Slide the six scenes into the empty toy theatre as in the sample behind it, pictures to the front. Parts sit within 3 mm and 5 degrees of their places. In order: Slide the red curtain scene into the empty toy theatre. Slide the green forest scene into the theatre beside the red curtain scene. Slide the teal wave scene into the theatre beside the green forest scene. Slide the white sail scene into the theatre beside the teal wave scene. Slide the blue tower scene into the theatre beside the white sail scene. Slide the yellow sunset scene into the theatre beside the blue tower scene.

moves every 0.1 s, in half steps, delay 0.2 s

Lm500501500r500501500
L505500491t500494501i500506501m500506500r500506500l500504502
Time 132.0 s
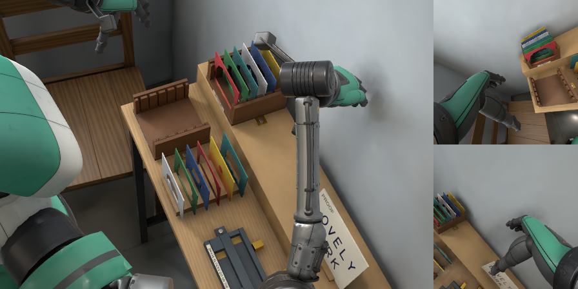C559 R559725398500600500575500566096t515488623i521606624m504606625r487607622l472604602e539724311 L468753459499600500425499434096t515512623i521394624m504394625r487393622l472396602e377740469

L515500479499504497500t500489501i500511501m500512500r500512500l500509504
L529500464500506496500t500488501i500512501m500512500r500512500l500507504
L539498451501508494500t500487500i500512500m500512500r500512500l500504502
L547498442502510492500t500488500i500511500m500512500r500512500l501506503
L551498435501510491500t500488500i500510500m500512500r500512500l501511503
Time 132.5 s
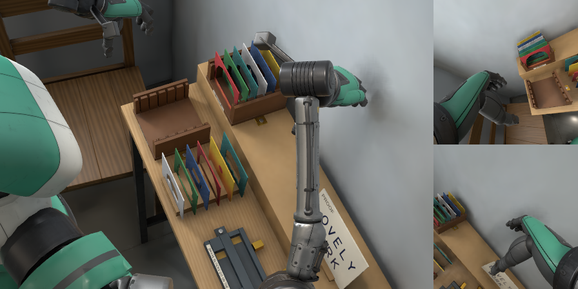C559 R559725398500600500575500566096t515488623i521606624m504606625r487607622l472604602e539724311 L472753454501600500423501436078t515500624i521407626m504407625r488406622l472403606e380741469

L553500432501510491500t500488500i500511500m500512500r500512500l500515502
L554500430502512489500t500489500i500512500m500512500r500512500l500514501
L556500431502512489500t500491500i500512500m500512500r500512500l500511500
L555502433499512490500t500491500i500513500m500512500r500512500l500511500e566502491
L553504432499510490500t500490500i500513500m500512500r500512500l500510500
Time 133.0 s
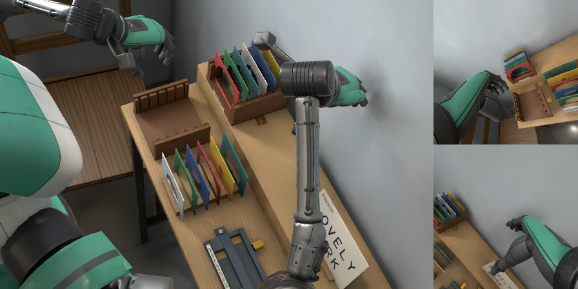C559 R559725398500600500575500566096t515488623i521606624m504606625r487607622l472604602e539724311 L485753438509600501418508444040t515481624i521426626m504426625r488426622l473422610e398744470

L553506432502510489500t500490500i500507500m500505500r500505500l500511500
L553510432502512489500t500490500i500505500m500506500r500505500l500506500
L554516435501512491500t500496499i500505499m500503499l500505500
L551524435501510491500t501488496i500510497m500507498
L550532437501510491500t500498499i500502499m500501499
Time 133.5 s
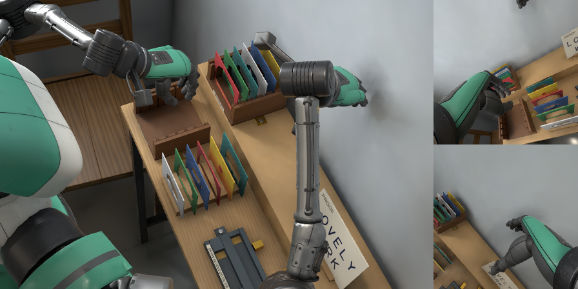C559 R559725398500600500575500566096t515488623i521606624m504606625r487607622l472604602e539724311 L499754421517599501414515452012t515467625i521440626m504440626r488439622l472437610e415745467

L544546443500512488500t500492498i500503499m500501500
L538558453500512488500t499504502i500495501m500498501e517528484
L525566466501510491500t500501500i500499500m500500501
L514568481t500505502i500496501m500499501
L505560491499502497500i500498501
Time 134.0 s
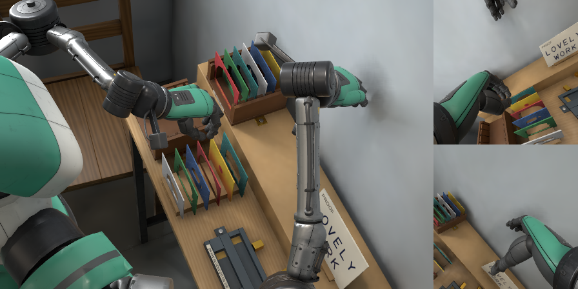C559 R559725398500600500575500566096t515488623i521606624m504606625r487607622l472604602e539724311 L511765407525597499411523460003t515461623i521444624m504442625r488441622l472439610e425751461

L501548498
L500530500
hold
L500502500
hold
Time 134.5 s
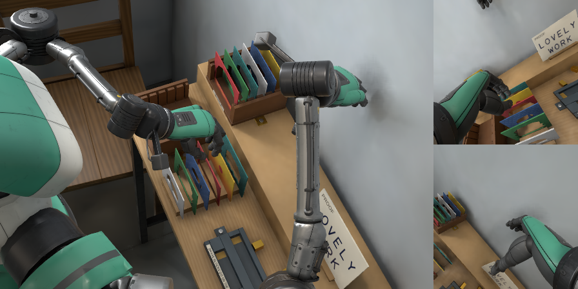C559 R559725398500600500575500566096t515488623i521606624m504606625r487607622l472604602e539724311 L513777405527596499411524462008t515465625i521442625m504442626r488441622l472439610e423757460

hold
L502516501
L504530505
L504540505
L505538503e490510501
L502536501
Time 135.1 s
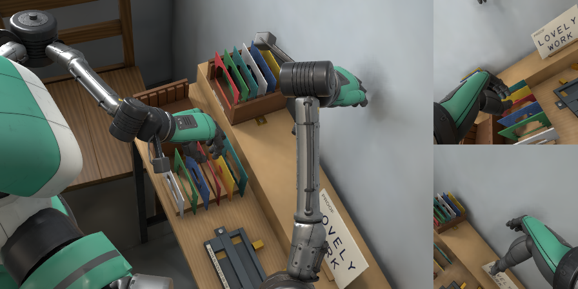C559 R559725398500600500575500566096t515488623i521606624m504606625r487607622l472604602e539724311 L513781406526596499411524462008t515465625i521442625m504442626r488441622l472439610e423759460

L500528500
L502524501
L503518502
L503510502
hold
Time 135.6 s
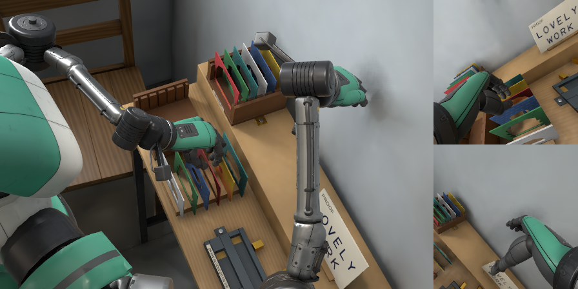C559 R559725398500600500575500566096t515488623i521606624m504606625r487607622l472604602e539724311 L514789406526596499411524462008t515465625i521442625m504442626r488441622l472439610e421762459

hold
Lt500496500i500503500m500503500r500503500l500504500
Lt500494500i500505500m500506500r500506500l500506500
Lt500494500i500506500l500506500
Lr500505500l500504499
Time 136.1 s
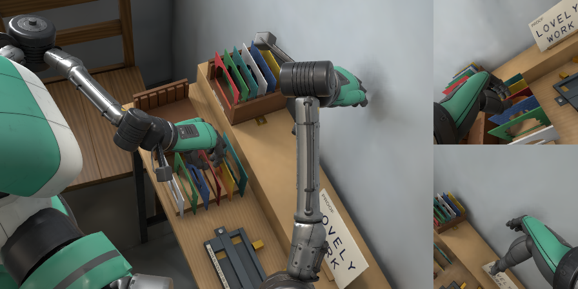C559 R559725398500600500575500566096t515488623i521606624m504606625r487607622l472604602e539724311 L514790406526596499411524462005t515463625i521443626m504443626r488443622l472441610e421762459

Lt500495498i500502499m500501499r500506500l500505499
Lr500502499
Lr500502499
Lr500502499
hold
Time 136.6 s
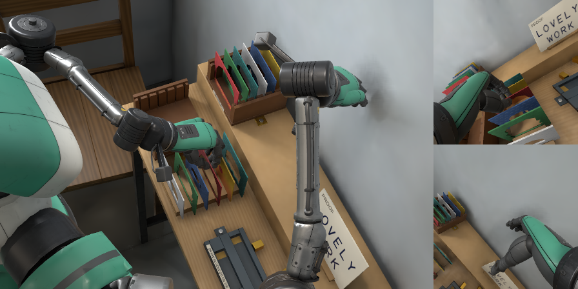C559 R559725398500600500575500566096t515488623i521606624m504606625r487607622l472604602e539724311 L514790406526596499411524462000t515461625i521446625m504446625r487447622l472449609e421762459

hold
L502474501494500513500
L503448502489500526500t500496499r501503499
L504416505487500532500t500497499i500501500
L501400510487500529500e543440498
L491396527491500518500e517442510
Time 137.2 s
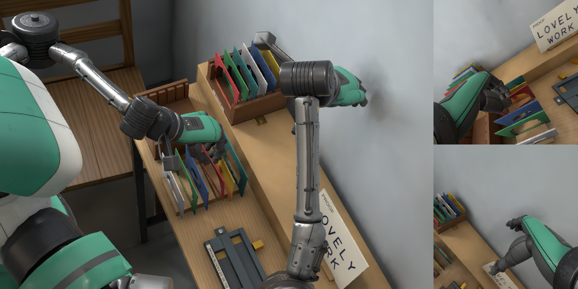C559 R559725398500600500575500566096t515488623i521606624m504606625r487607622l472604602e539724311 L514784406516599494409512461000t515461624i521446625m504447625r487449622l472450609e424759459

R498498499 L475408548
L452440571500504500500
L434468581502506497500
L418492581502508497500
L410500574502508497500
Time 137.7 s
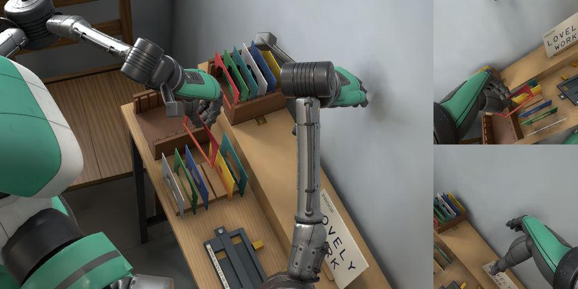C559 R559725398500600501575500566096t515488623i521606624m504606625r487607622l472604602e539724311 L508763417505599490407501462000t515461624i521446626m504447625r487450622l472450609e424748463

L409502568502510497500e363496521
L413502562502508497500
L428502549501506498500t500498499
L445504537500504500500
L471500520
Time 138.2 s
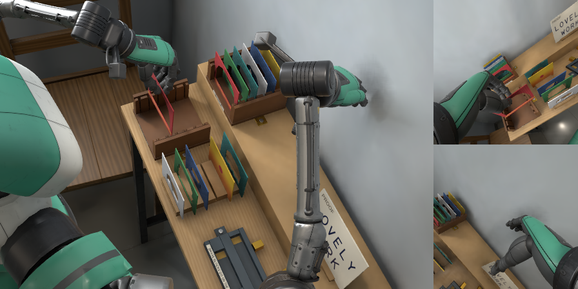C559 R559725398500600501575500566096t515488623i521606624m504606625r487607622l472604602e539724311 L486763435509599491405505469000t515461624i521446626m504447625r487450622l472450609e392748469

L490500508
hold
hold
hold
hold
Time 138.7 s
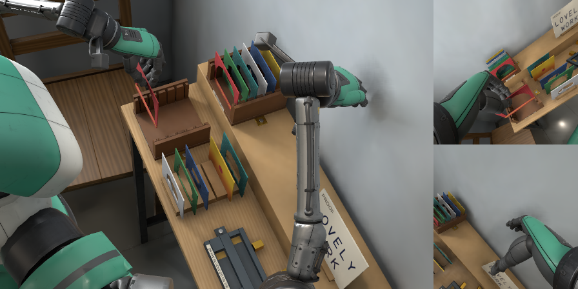C559 R559725398500600500575500566096t515488623i521606624m504606625r487607622l472604602e539724311 L481763438508599491405505470000t515461624i521446626m504447625r487450622l472450609e380747469

hold
hold
L498518499503504495500
L497536501504506490500
L496550500
L497550501
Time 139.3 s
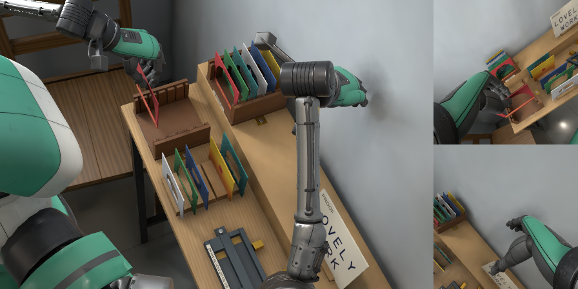C559 R559725398500600500575500566096t515488623i521606624m504606625r487607622l472604602e539724311 L481765438510599492404507472000t515461624i521446626m504447625r487450622l472450609e380747468

L500542500
L502530501
L500522500
L498520499
L498512499
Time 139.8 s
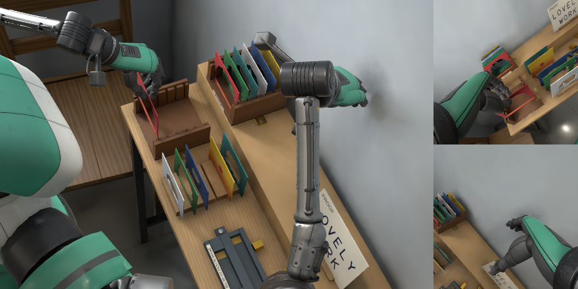C559 R559725398500600500575500566096t515488623i521606624m504606625r487607622l472604602e539724311 L481775439512599492404509473000t515461624i521446626m504447625r487450622l472450609e374749466

hold
L500500500
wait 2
L500514500t501495499i499503499
L500530500
L500542500
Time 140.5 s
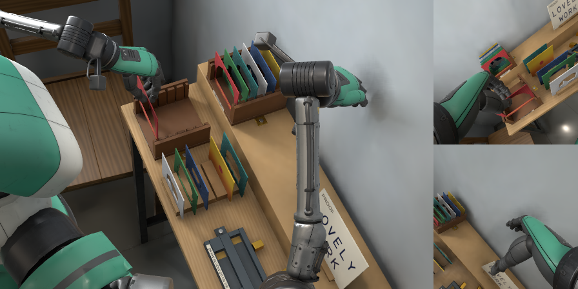C559 R559725398500600500575500566096t515488623i521606624m504606625r487607622l472604602e539724311 L481778439512599492404509473000t515461624i521446626m504447625r487450622l472450609e373750466

L500544500t500495499
L500538500
L500530500t500497499i500502499
L500516500t500499500i500501500
L498508499t500501500i500499500m500499500r500499500
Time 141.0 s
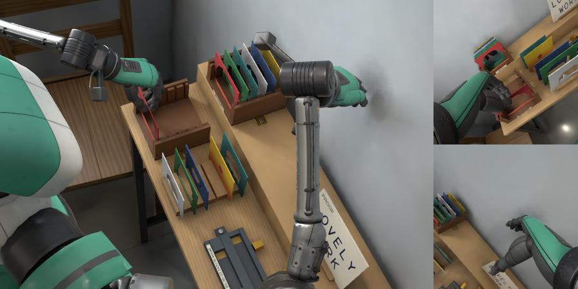C559 R559725398500600500575500566096t515488623i521606624m504606625r487607622l472604602e539724311 L481788439512599492404509473000t515460625i520446626m504447625r487450622l472450609e372753465

Lt500501500i500499500m500498500r500498500l500498500
Lt500502500i500498500m500497500r500498500l500497500
Lt500503500i500497500m500497500r500497500l500497500
Li500497500m500497500r500496500l500496500
Lr500494500l500493500
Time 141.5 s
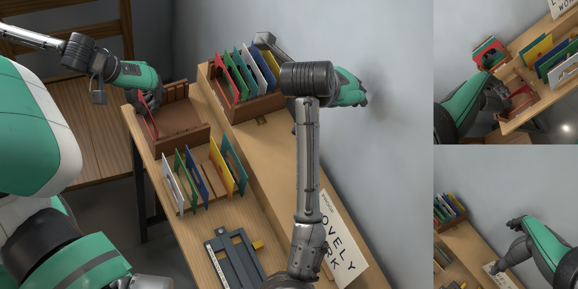C559 R559725398500600500575500566096t515488623i521606624m504606625r487607622l472604602e539724311 L481789439512599492404509473003t515462625i521444626m504444625r487448622l472447609e371753465

hold
Ll500496500
L502486497
L505464489
L516452465501498498500e538502511
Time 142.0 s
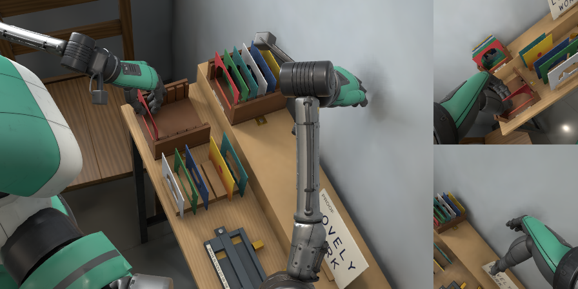C559 R559725398500600500575500566096t515488623i521606624m504606625r487607622l472604602e539724311 L481789439512599492404509472008t515464625i521441626m504442625r487441622l472440609e371753465

L533462431501496494500e571522511
L546478406504492490500
L555494395506490487500
L556500396504488486500
L556504396504488486500
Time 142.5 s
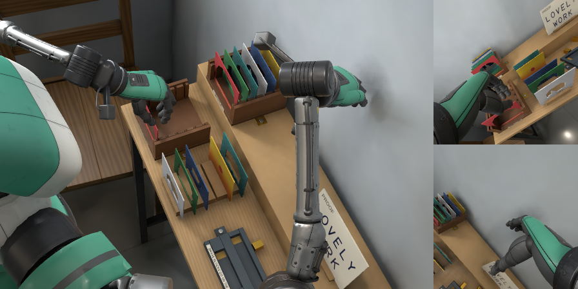C559 R559725398500600500575500566096t515488623i521606624m504606625r487607622l472604602e539724311 L488781424517598494406514469008t515464625i521441626m504442625r487441622l472440609e384757466

L549504408505490489500e617538462
L541502425502494492500e595522464
L528500451
L514500478
L503500495501500498500
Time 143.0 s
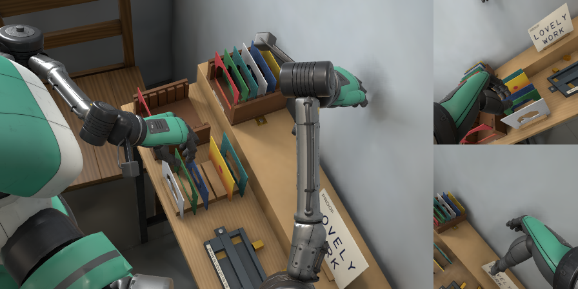C559 R559725398500600500575500566096t515488623i521606624m504606625r487607622l472604602e539724311 L501782402526596499411524462008t515464625i521441626m504442625r487441622l472440609e414769459

hold
hold
hold
L498512499
L498524499
L498532499
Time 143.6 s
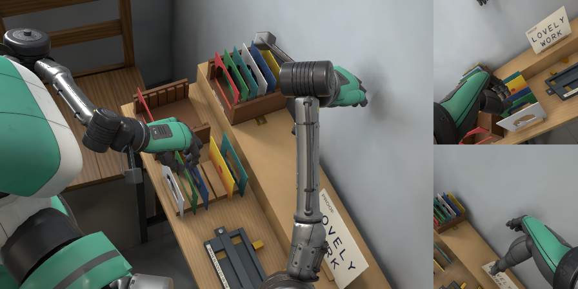C559 R559725398500600500575500566096t515488623i521606624m504606625r487607622l472604602e539724311 L502782401527596499411525462008t515464625i521441626m504442625r487441622l472440609e417769457

L498530499
L498524499
L498518499
hold
L500502500
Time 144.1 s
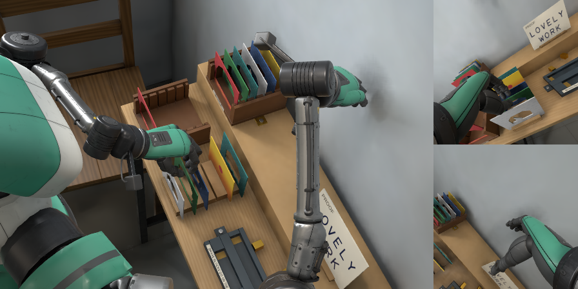C559 R559725398500600500575500566096t515488623i521606624m504606625r487607622l472604602e539724311 L501788401527596499411525462008t515464625i521441626m504442625r487441622l472440609e414772456

hold
Lt500494499i500506499m500505500r500505500l500504501
hold
Lt500495500i500506500m500505500r500506500l501505500
Lt500499500i501500500m500500499r500505500l501506500
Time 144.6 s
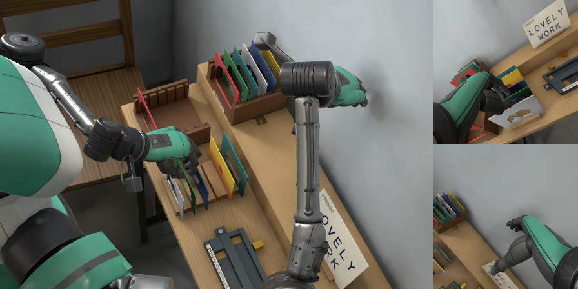C559 R559725398500600500575500566096t515488623i521606624m504606625r487607622l472604602e539724311 L501790401527596499411525462005t515463625i521443626m504443625r487442622l472440609e414772456

Lt500496498i500501499
Lr500502499
Lt500493498i500503499m500503500r500502499l500503500
hold
Lt500495499m500502500
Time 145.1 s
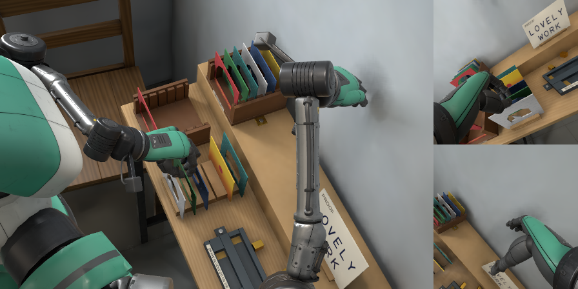C559 R559725398500600500575500566096t515488623i521606624m504606625r487607622l472604602e539724311 L501790400527596499411525462000t515461624i521446625m504446624r487448623l473448610e414772456

hold
hold
L502496501
L503488502498500503500
L507468504493500515500t501496499r501503499
L507446504489500526500e549468500
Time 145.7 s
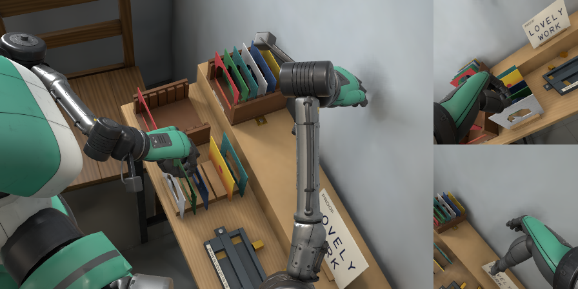C559 R559725398500600500575500566096t515488623i521606624m504606625r487607622l472604602e539724311 L501789401527596499411524462000t515461625i521447625m504447625r487448622l472450610e414772456

L504422505486498531500i500502500e563456496
L499406509487500529500
L489404526493500519500
L479416546498502508500i499502499e495448527
L468442572500504500500r500499500e446452547
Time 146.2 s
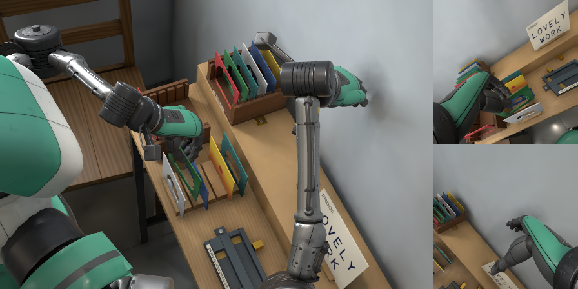C559 R559725398500600500575500566096t515488623i521606624m504606625r487607622l472604602e539724311 L502773402506599490408501461000t516461625i522446626m504447625r488450622l472450610e425765456

L462468589500506496500e412472547
L458490599502508497500r500501500e394494539
L459500597502508497500r500501500e389502528
L461502594502508497500e394504517
L464504586502508497500e406508508
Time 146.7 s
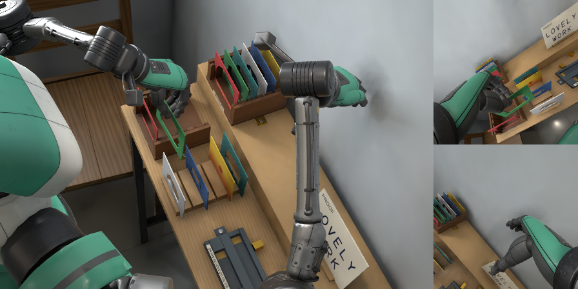C559 R559725398500600500575500566096t515488623i521606624m504606625r487607622l472604602e539724311 L493762422506599490406502465000t516461625i521446626m504447625r487449622l472450610e412757465

L471504571502506497500
L478502555
L488500530
hold
hold
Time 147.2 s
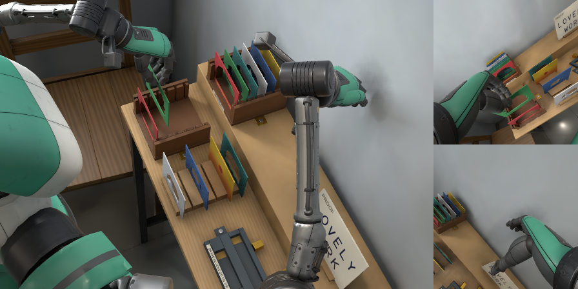C559 R559725398500600500575500566096t515488623i521606624m504606625r487607622l472604602e539724311 L486763440508599491405505470000t516461625i521446626m504447625r487450622l472450610e390757467

hold
L500498500
hold
hold
hold
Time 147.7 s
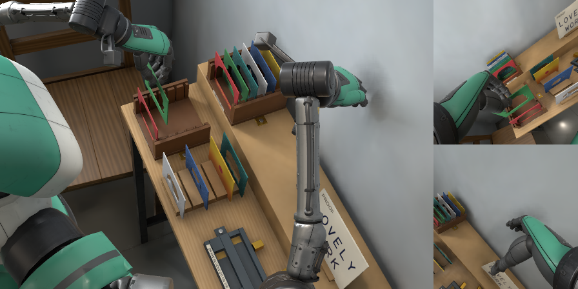C559 R559725398500600500575500566096t515488623i521606624m504606625r487607622l472604602e539724311 L486763440508599491405505470000t516461625i521446626m504447625r487450622l472450610e389757467

L502518501498504499500
L501536503498508496500
L499550502
L499546502
L500538500
L500528500
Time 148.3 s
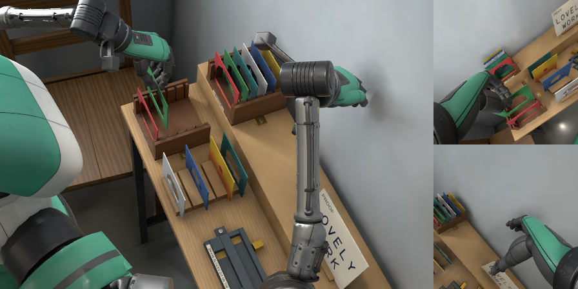C559 R559725398500600500575500566096t515488623i521606624m504606625r487607622l472604602e539724311 L486770441509599489404506473000t516461625i521446626m504447625r487450622l472450610e385759466

L498524499
L498520499
L498512499
L500504500
Lt499496499
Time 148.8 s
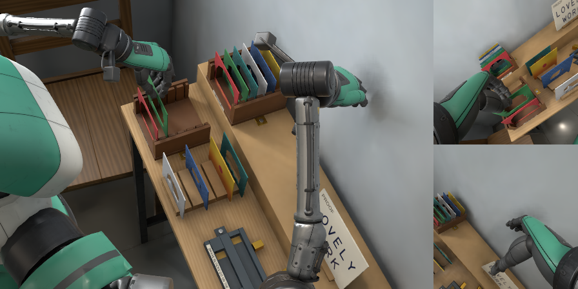C559 R559725398500600500575500566096t515488623i521606624m504606625r487607622l472604602e539724311 L486777441509599489404506473000t516461625i521446626m504447625r487450622l472450610e382761465

hold
hold
L500514500499502502500t500494498i500503499r500501499
L499530497498502503500
L499542497499500506500
L500542500498500508500
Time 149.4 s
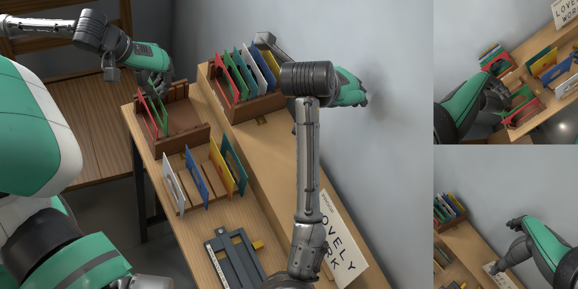C559 R559725398500600500575500566096t515488623i521606624m504606625r487607622l472604602e539724311 L486778441509599489404506473000t515461625i521446626m504447625r487450622l472450610e382761464

L502536501
L502528501498500503500t500496499r501500500
L500518500t500499500i500501500r500500501
Lt500501500i500499500m500499500r500499500
L500502500t500501500i500498500m500498500l500498500
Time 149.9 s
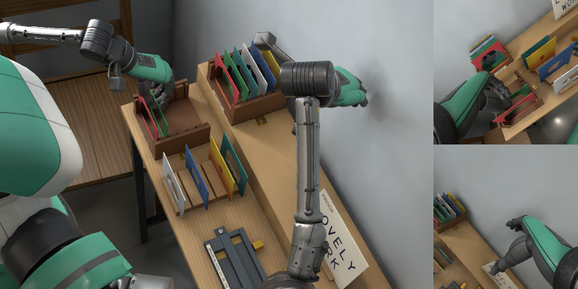C559 R559725398500600500575500566096t515488623i521606624m504606625r487607622l472604602e539724311 L486788441504599487404501474000t515460625i521446626m504447625r488450621l472450610e381764463

L502500501t500502500i500498500m500497500r500498499l500497500
Lt500502500i500497500m500497500r500497500l500496500
Lt500503500i500497500m500497500r500494500l500495500
Lr500494500l500492500
Lm500498501
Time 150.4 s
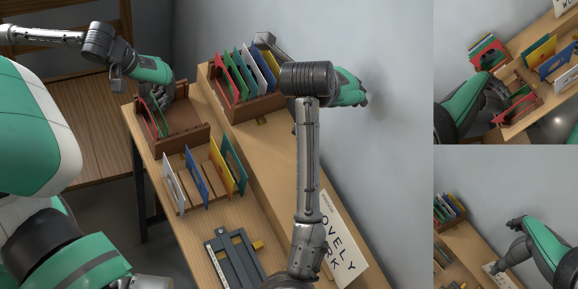C559 R559725398500600500575500566096t515488623i521606624m504606625r487607622l472604602e539724311 L486789441504599487404500474004t515463625i521443626m504445625r488448621l473448610e381765463

hold
L502488497m500499500
L505468489
L520456470500498500500
L547464447500496500500
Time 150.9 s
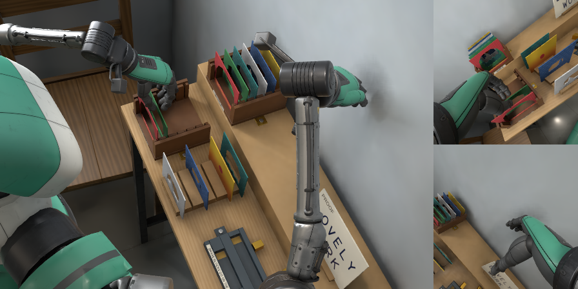C559 R559725398500600500575500566096t515488623i521606624m504606625r487607622l472604602e539724311 L486788441504599487404500474009t515465625i521441626m504442626r488442621l473440610e382765463

L571480433502494501500
L586492433502492501500
L592498437502490501500
L597502442502490501500
L596502446502490501500e609494464
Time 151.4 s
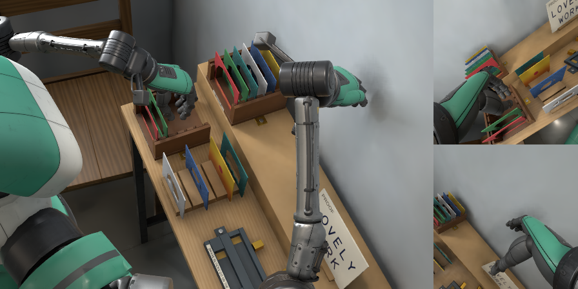C559 R559725398500600500575500566096t515488623i521606624m504606625r487607622l472604602e539724311 L499781429504599488405500470009t515465625i521441626m504442625r488442621l472440610e403768462

L595502448503488499500e601488458
L585502453e583486460
L570502463501496498500
L544502478
L520500491
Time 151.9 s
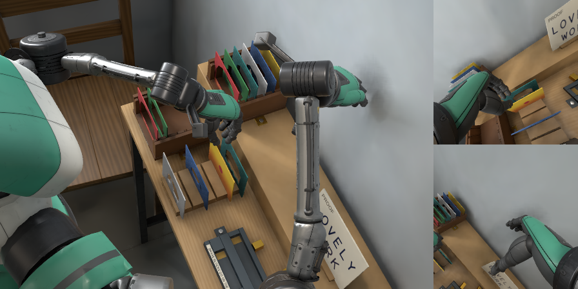C559 R559725398500600500575500566096t515488623i521606624m504606625r487607622l472604602e539724311 L522782415504599490408499462009t515465625i521441626m504442625r488442621l472440610e430766452

hold
L499500502
hold
hold
hold
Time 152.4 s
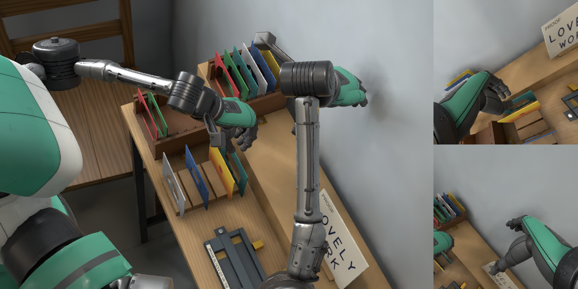C559 R559725398500600500575500566096t515488623i521606624m504606625r487607622l472604602e539724311 L528782412504599490408500461009t515465625i521441626m504442625r488442621l472440610e435765449

L500512500
L498524499500498500500
L498532499
L498528499
L499522502
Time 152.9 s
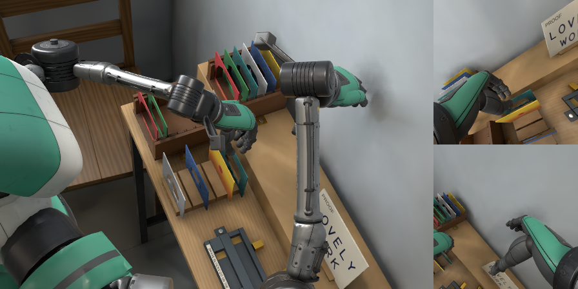C559 R559725398500600500575500566096t515488623i521606624m504606625r487607622l472604602e539724311 L528785412504599490408500461009t515465625i521441626m504442625r488442621l472440610e434767449

L500516500
L500510500
hold
hold
Lt500496499i500504499m500503500r500502500l500504500
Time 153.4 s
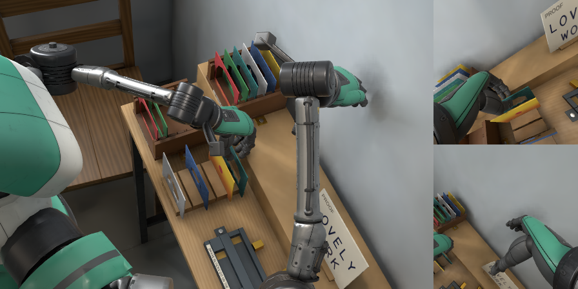C559 R559725398500600500575500566096t515488623i521606624m504606625r487607622l472604602e539724311 L528790412504599490408500460009t515465625i521441626m504442625r488442621l472440610e433769448

Lt500494499i500506499m500505500r500504500l500506500
Lt500494500m500505500l500506500
Li500504500m500505500r500504500
Lt500499500i499500500m500500499r500506500l500503499
Lt500497498i500501499m500500499
Lr500501500
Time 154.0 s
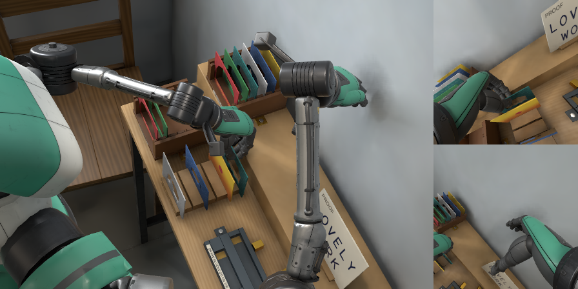C559 R559725398500600500575500566096t515488623i521606624m504606625r487607622l472604602e539724311 L528790412504599490408500460000t515461625i521446625m504446626r488446621l472446610e433769448

Lt500493498i500503500m500503500r500502499l500503500
hold
Lt500494499
hold
hold
